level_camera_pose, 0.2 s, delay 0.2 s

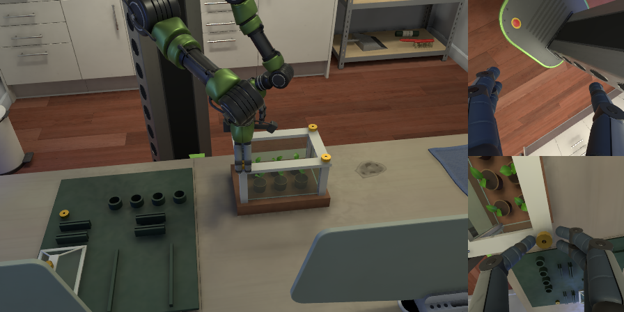R 4 710 851, 1 100 -1, -1 -1 -100, 29, tips 0 -24 146, 12 22 147, -12 22 147. L 21 936 1438, -31 94 14, -86 -34 38, 126, tips 0 75 145, 12 -74 147, -12 -74 147. Base. Camera 1640, -2 63 78, 100 3 0
R501678463501600499499499400029t500500500i500500500m500500500 L505734610469594514414466538126t500500500i500500500m500500500 B500500500

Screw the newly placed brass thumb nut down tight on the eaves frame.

R501677463500600500586500448029
